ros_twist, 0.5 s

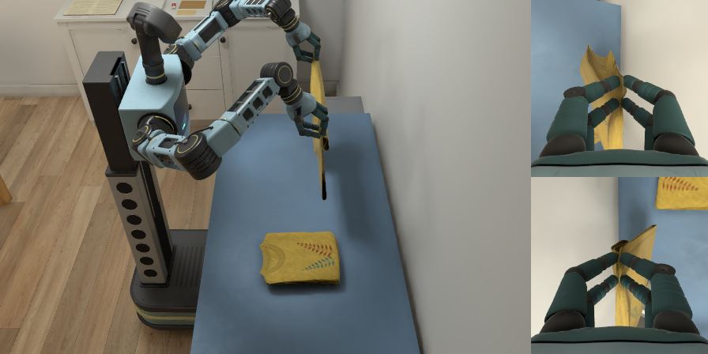R 558 -204 389, 55 0 -84, -84 -1 -55, 0, tips 19 -9 129, 19 7 129, -19 8 129, -19 -9 129. L 557 211 389, 55 1 -84, 84 0 55, 0, tips 19 10 129, 19 -6 128, -19 -8 129, -19 10 130. Base. Camera 462 -1359 1290, -4 73 -69, 100 3 -3

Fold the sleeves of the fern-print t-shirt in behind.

right_twist: {linear: {x: -0.066, y: -0.001, z: -0.028}, angular: {x: 0.00, y: 0.14, z: 0.00}}
right_gripper: {position: 0.001}
right_thumb: {thumb_x: 0.000, thumb_y: 0.000, thumb_z: 0.000}
right_index: {index_x: 0.000, index_y: 0.000, index_z: 0.000}
right_middle: {middle_x: 0.000, middle_y: 0.000, middle_z: 0.000}
right_ring: {ring_x: 0.000, ring_y: 0.000, ring_z: 0.000}
left_twist: {linear: {x: -0.065, y: 0.000, z: -0.030}, angular: {x: -0.01, y: 0.14, z: 0.00}}
left_gripper: {position: 0.000}
left_thumb: {thumb_x: 0.000, thumb_y: 0.000, thumb_z: 0.000}
left_index: {index_x: 0.000, index_y: 0.000, index_z: 0.000}
left_middle: {middle_x: 0.000, middle_y: 0.000, middle_z: 0.000}
left_ring: {ring_x: 0.000, ring_y: 0.000, ring_z: 0.000}
cmd_vel: {linear: {x: 0.000, y: 0.000}, angular: {z: 0.000}}
